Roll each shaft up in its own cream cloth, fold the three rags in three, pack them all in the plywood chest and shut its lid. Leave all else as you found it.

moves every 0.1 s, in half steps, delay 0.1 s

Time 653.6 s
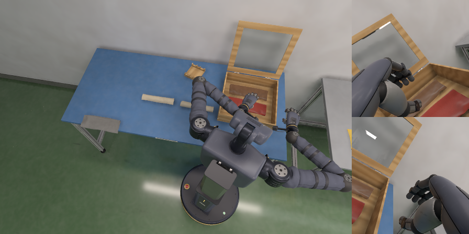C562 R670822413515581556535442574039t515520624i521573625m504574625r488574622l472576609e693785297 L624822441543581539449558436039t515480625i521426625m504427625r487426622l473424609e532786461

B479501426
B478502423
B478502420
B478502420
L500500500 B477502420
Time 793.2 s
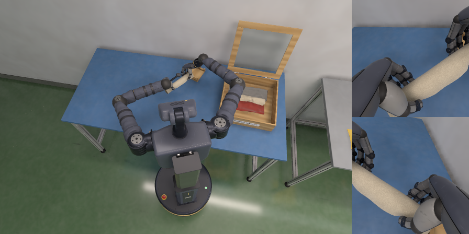C562 R506834513485594470423508564031t516520625i521568626m504564626r487561622l472559609e585782454 L479833490532594509547492412032t517482625i521433626m504436625r487441622l472441609e402788429

Ri500490498
Rt500517497i500489498r501498499
Rt500518496i500488497
hold
Rt500517497i500489497r500499500
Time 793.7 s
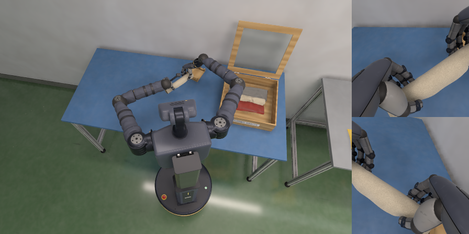C562 R506834513485594470423508564031t516520625i521568627m504564626r488561621l472558609e585782454 L479833490532594509547492412032t517482625i521433626m504436625r487441622l472441609e402788429

hold
Rt500519496i500488497m500494498
Rr500498499
hold
Rt500518496i500489497m500495498 B500500499
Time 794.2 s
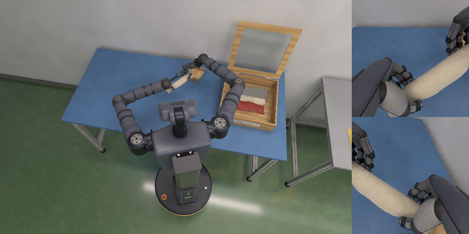C562 R506834513485594470423508564031t516520625i521568626m504564626r487561622l472558609e585782454 L479833490532594509547492412032t517482625i521433626m504436625r487440622l472441609e402788429

Rr500499500 B500500498
L500498500 B500500495
Rt500520496i500488497 B500500493
Rt500521496m500494498r500498499 Li500514496 B500500490
Ri500487497 B500500488
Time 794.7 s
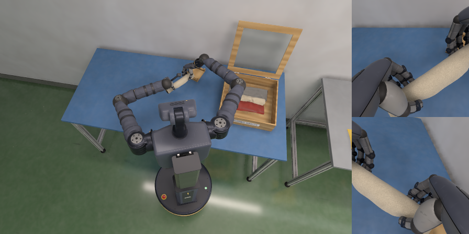C562 R509834513485594470424508565031t516520625i521568626m504564626r487561622l472558609e587782452 L481833491532594508546492412032t517482625i521433626m504436625r487440622l472441609e403788431

B500500487
Rt500520496i499488497 B500500486
Rt500518496m501495498 B500500484
Rt500517497i499489497r500499500 B500500483
Rt500516497 B500500483
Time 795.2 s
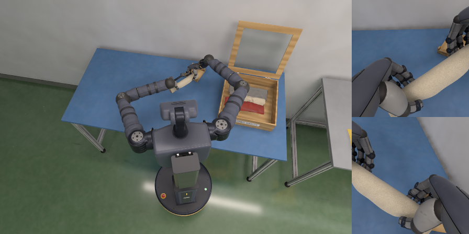C562 R517834512483594471428508569031t516520625i521568626m504564626r487560621l472558609e593782447 L489833491533594506541492409032t518482625i521433626m504436626r487440622l472441609e408789437

B500500484
Rt500516497i500490498 B500500484
B500500485
B500500486
B500500488
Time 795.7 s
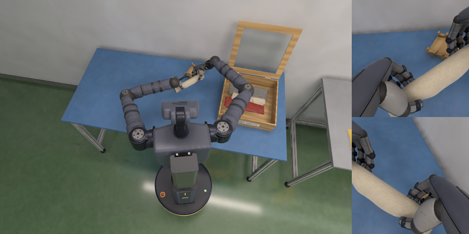C562 R527834510481594472432508573031t516520625i521568627m504564626r487560622l472558609e598782441 L497833492533594504536492407032t518482625i521433626m504436626r487440622l472441609e413788442

B500500490
Rt500515497m500496498 B500500492
B500500494
B500500496
Rt500516497
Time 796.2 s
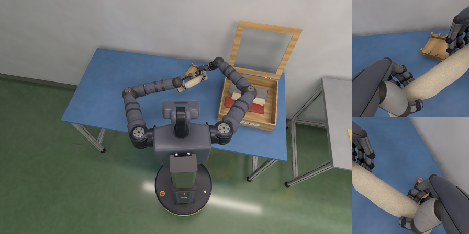C562 R532834509480594473435508575031t515519625i521568627m504564626r487560622l472558609e601782438 L502833492533594503533492406032t518482625i521433626m504436626r487440622l472441609e416789444

Rt501517497i500489497m500495498 B500500498
Rt501518496r501498499 B500500496
B500500493
B500500490
Rt501520496i500488497m501494498r500499500 B500500488
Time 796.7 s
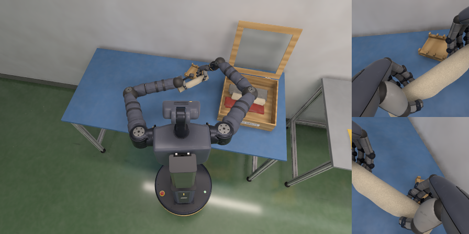C562 R535834509480594473436508576031t515520625i521568626m504563626r488560621l472558609e603782436 L504833492533594503531492405032t518482625i521433626m504436626r487440622l472441609e418789446

Rt501522495i500487496 B500500487
Rt501523495 B500500485
Rr500498499 B500500484
Rt501524495i499486497 B500500483
Ri499486496 B500500484
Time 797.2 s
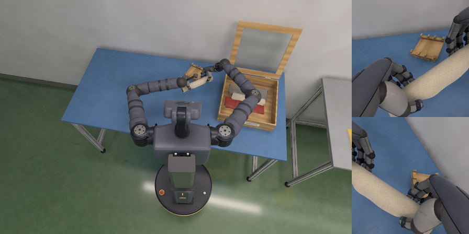C562 R544834506478594474440508580031t515520625i521568626m504564626r487560621l472558609e607782430 L512833491533594501526492404032t518482625i521433626m504436626r487440622l472441609e423788450

B500500484
Rt501522495 B500500485
Rt501520496i500487497m500494498r500499500 B500500485
Ri500488497 B500500487
Rt501519496 B500500489
